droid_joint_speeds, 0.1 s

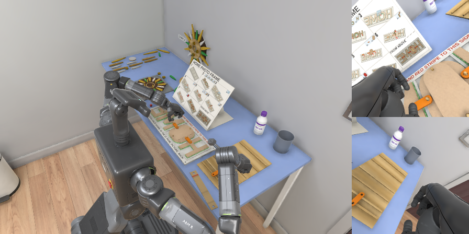R joints 95 74 -62 127 81 -88 47, 402 -291 207, 0 0 -100, 100 7 0, 16, tips 17 25 106, 17 69 107, 6 44 74, -10 40 66, -22 40 59. L joints 120 70 -118 131 61 -63 68, 424 259 83, 0 -3 -100, -100 2 0, 16, tips 17 -25 107, 17 -68 108, 6 -44 74, -10 -40 66, -22 -39 60. Torso joints 274. Base. Camera -142 -688 1068, 39 65 -66, 86 -51 0

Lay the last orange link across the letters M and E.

[0.03, -0.01, 0.01, -0.01, 0.02, -0.03, 0.00, 0.83, 0.000, 0.000, 0.000, 0.000, 0.000, 0.000, 0.000, 0.000, 0.000, 0.000, 0.000, 0.000, 0.000, 0.000, 0.000, -0.01, -0.31, 0.01, 0.00, 0.07, 0.16, -0.03, 0.82, 0.000, 0.000, 0.000, 0.000, 0.000, 0.000, 0.000, 0.000, 0.000, 0.000, 0.000, 0.000, 0.000, 0.000, 0.000, -0.008, 0.000, 0.000, 0.00]
